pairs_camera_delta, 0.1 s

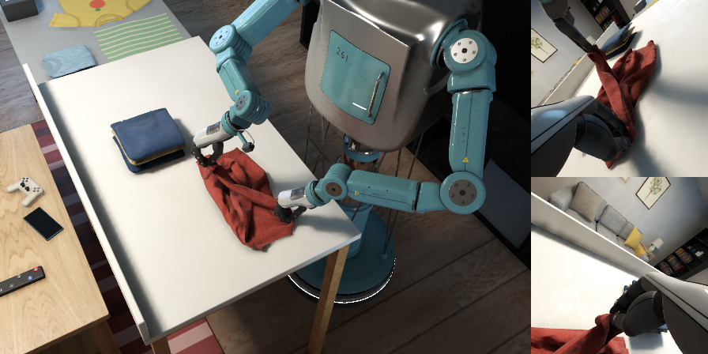R -152 -40 1404, -8 64 76, -99 -10 -2, 0, tips 15 43 123, 21 55 125, 5 54 124. L 67 109 1427, -3 64 77, 99 14 -8, 0, tips 17 -43 122, 22 -56 125, 5 -50 122. Base. Camera 1171, 3 -65 -76

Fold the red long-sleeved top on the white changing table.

R: position x=+7 y=-12 z=+14 rotation rx=-0.2 ry=+4.5 rz=+4.0 thumb thumb_x=+6 thumb_y=+33 thumb_z=-19 index index_x=-1 index_y=-25 index_z=-13 middle middle_x=+0 middle_y=-10 middle_z=-5 | L: position x=+1 y=+1 z=+2 rotation rx=-0.1 ry=+0.2 rz=-0.1 thumb thumb_x=+4 thumb_y=-32 thumb_z=-18 index index_x=-3 index_y=+24 index_z=-12 middle middle_x=-1 middle_y=+6 middle_z=-4 | base forward=+0 left=+0 turn_left=+0.0
